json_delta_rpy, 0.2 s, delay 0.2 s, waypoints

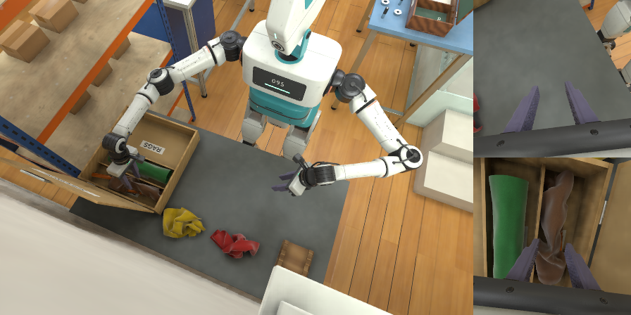R 656 -410 881, 21 2 -98, 98 6 21, 50. L 401 144 896, 4 -49 -87, -98 16 -13, 50. Base. Camera 798 172 1983, -36 -20 -91, -44 90 -2

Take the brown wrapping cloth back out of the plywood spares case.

{"right": {"position": {"x": 1.1, "y": -0.8, "z": -4.5}, "rotation": {"roll": -0.1, "pitch": -0.2, "yaw": -0.1}, "grip": 0.08}, "left": {"position": {"x": -0.2, "y": 0.0, "z": 0.2}, "rotation": {"roll": 0.0, "pitch": 0.3, "yaw": 0.2}}}
